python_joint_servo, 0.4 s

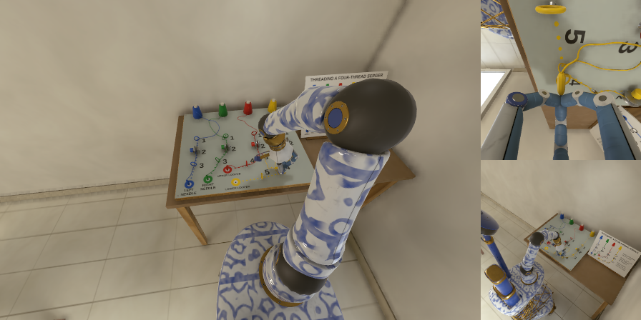R joints 27 17 31 123 -43 52 61, 427 -99 841, 1 -41 -91, 88 -43 20, 0, tips 0 -8 133, 7 4 133, -6 4 132. Torso joints 408. Base. Head -6 51. Camera 15 142 1427, 62 -7 -78, -11 -99 0
arm.servo_j([0.477, 0.289, 0.545, 2.152, -0.750, 0.906, 1.067])
arm.gripper.move(0.000)
arm.move_thumb(0.000, -0.008, 0.133)
arm.move_index(0.007, 0.004, 0.133)
arm.move_middle(-0.006, 0.004, 0.132)
torso.move(0.408)
base.move(0.000, 0.000, 0.000)
head.move(-0.113, 0.897)

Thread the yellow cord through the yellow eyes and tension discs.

arm.servo_j([0.449, 0.283, 0.543, 2.188, -0.781, 0.893, 1.123])
arm.move_thumb(0.000, -0.004, 0.130)
arm.move_index(0.004, 0.001, 0.131)
arm.move_middle(-0.003, 0.002, 0.130)
head.move(-0.111, 0.897)
